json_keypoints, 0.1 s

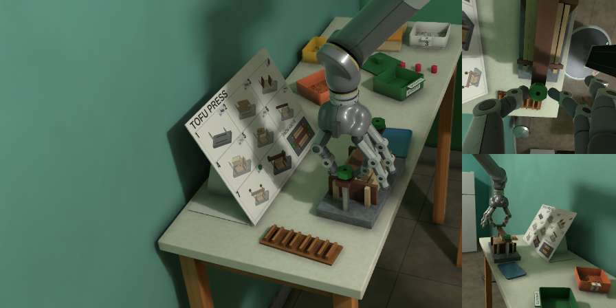R 499 110 148, 0 0 -100, -99 -13 0, 36, tips 0 -31 176, 30 95 176, 0 28 178, -30 95 176. Base. Camera -20 1197 1015, 51 -66 -55, -83 -54 -12
{"arm": {"points": [499.4, 110.0, 268.1, 527.0, 113.5, 148.1, 471.7, 106.0, 148.2], "thumb": [0.0, -31.2, 175.9], "index": [30.3, 95.1, 175.9], "middle": [0.0, 28.0, 177.9], "ring": [-30.3, 95.4, 175.9]}, "base": [0.0, 0.0, 0.000]}

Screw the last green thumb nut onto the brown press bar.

{"arm": {"points": [499.4, 109.8, 268.1, 529.4, 127.9, 148.1, 469.3, 91.4, 148.2], "thumb": [0.0, -39.7, 175.9], "index": [30.3, 112.1, 166.9], "middle": [0.0, 35.3, 177.9], "ring": [-30.3, 112.4, 166.4]}, "base": [0.1, 0.0, 0.000]}
